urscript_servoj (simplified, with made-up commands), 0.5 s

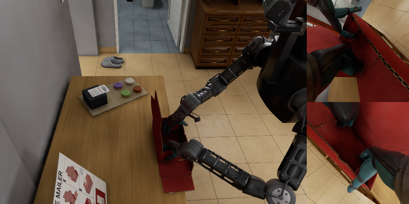R joints 28 10 -46 100 6 -104 28, 478 -54 40, -25 -31 -92, 94 16 -31, 96, tips 15 -12 123, 21 106 124, 4 106 125, -11 105 122. L joints 25 36 -42 100 54 -51 -54, 551 117 18, 44 4 -90, -15 99 -3, 0, tips 15 -41 123, 19 -53 125, 4 -51 124, -12 -49 120. Torso joints 281. Base. Camera 719 830 1017, -9 -75 -66, -100 8 5
right: servoj([0.4884, 0.1741, -0.8099, 1.7457, 0.1043, -1.8071, 0.4897])
right: rq_move(0)
right: set_thumb([0.015, -0.012, 0.123])
right: set_index([0.021, 0.106, 0.124])
right: set_middle([0.004, 0.106, 0.125])
right: set_ring([-0.011, 0.105, 0.122])
left: servoj([0.4336, 0.6276, -0.7328, 1.7451, 0.9505, -0.8816, -0.9482])
left: rq_move(255)
left: set_thumb([0.015, -0.041, 0.123])
left: set_index([0.019, -0.053, 0.125])
left: set_middle([0.004, -0.051, 0.124])
left: set_ring([-0.012, -0.049, 0.120])
set_torso([0.281])
set_base([0.000, 0.000, 0.0000])

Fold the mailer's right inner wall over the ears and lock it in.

right: servoj([0.5323, 0.1603, -0.8230, 1.7045, 0.1465, -1.8772, 0.5069])
right: set_index([0.022, 0.105, 0.124])
right: set_ring([-0.013, 0.106, 0.122])
left: servoj([0.4182, 0.6196, -0.7512, 1.7069, 0.9466, -0.8763, -0.9598])
left: set_thumb([0.020, -0.073, 0.106])
left: set_index([0.020, -0.034, 0.116])
left: set_middle([0.005, -0.042, 0.119])
left: set_ring([-0.011, -0.046, 0.119])
set_torso([0.279])
set_base([0.000, 0.000, -0.0001])
